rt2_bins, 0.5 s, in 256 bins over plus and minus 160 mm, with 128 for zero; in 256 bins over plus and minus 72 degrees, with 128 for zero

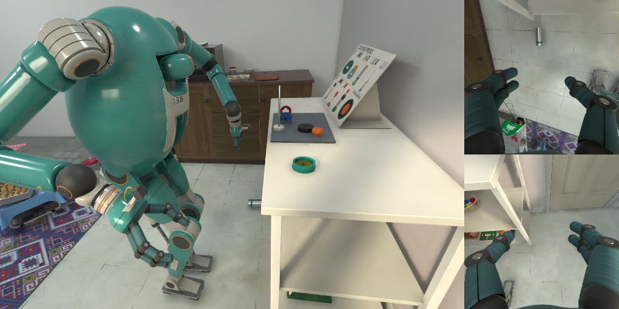R 255 -416 795, 79 1 -61, 1 -100 -1, 89, tips 0 -54 146, 12 52 147, -12 52 147. L 240 424 610, 0 31 -95, 3 -95 -31, 75, tips 0 47 145, 12 -46 146, -12 -46 146. Base. Camera 484 -767 1205, -20 86 -47, 98 19 -7

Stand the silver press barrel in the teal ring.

0 128 128 128 128 128 128 74 128 128 128 128 128 128 128 128 128 128 128 128 128 128 128 102 128 128 128 128 128 128 128 128 128 132 192 127
